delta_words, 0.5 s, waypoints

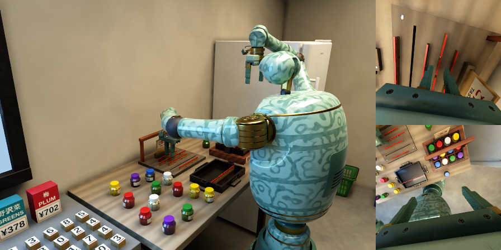R 329 190 1321, 0 100 0, 71 0 70, 110. L -91 585 1313, 0 100 0, -79 0 61, 26. Base. Camera 642, 0 31 95, 100 -1 0

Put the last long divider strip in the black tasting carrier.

R right 0 L down 23 near 1 tipaway 0 close 20 B500500500
